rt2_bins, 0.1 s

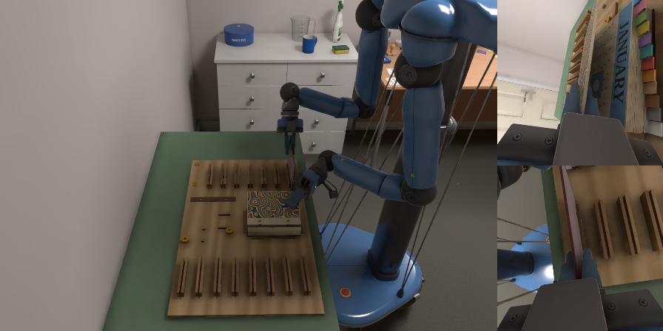R 348 -55 92, 1 57 -82, 100 0 1, 11. L 374 228 88, 65 73 -23, 0 -31 -95, 6. Base. Camera 525 1143 973, -1 -79 -62, -100 2 0

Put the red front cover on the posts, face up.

0 128 128 128 128 128 128 255 128 128 126 128 128 128 254 128 128 128
